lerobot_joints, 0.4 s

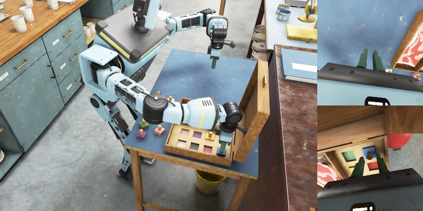R joints 114 18 -93 55 -90 85 -158, 653 -164 73, 0 -1 -100, 26 -97 1, 34. L joints 116 62 -77 124 -84 100 -102, 415 278 177, 0 0 -100, 26 -97 0, 16. Torso joints 396. Base. Camera 782 -949 996, -38 63 -67, 86 51 0
{"right_j1.pos": 114.5, "right_j2.pos": 17.8, "right_j3.pos": -93.0, "right_j4.pos": 55.0, "right_j5.pos": -90.5, "right_j6.pos": 85.1, "right_j7.pos": -157.5, "right_grip.pos": 31, "left_j1.pos": 116.0, "left_j2.pos": 61.8, "left_j3.pos": -77.0, "left_j4.pos": 124.1, "left_j5.pos": -84.4, "left_j6.pos": 100.1, "left_j7.pos": -102.5, "left_grip.pos": 15, "t1.pos": 395.9, "forward.pos": 0.0, "left.pos": 0.0, "turn_left.pos": 0.0}

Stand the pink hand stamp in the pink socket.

{"right_j1.pos": 117.3, "right_j2.pos": 25.5, "right_j3.pos": -92.1, "right_j4.pos": 72.0, "right_j5.pos": -89.8, "right_j6.pos": 87.8, "right_j7.pos": -145.5, "right_grip.pos": 31, "left_j1.pos": 116.1, "left_j2.pos": 61.8, "left_j3.pos": -77.0, "left_j4.pos": 124.1, "left_j5.pos": -84.3, "left_j6.pos": 100.1, "left_j7.pos": -102.4, "left_grip.pos": 15, "t1.pos": 395.8, "forward.pos": 0.0, "left.pos": 0.3, "turn_left.pos": 0.0}
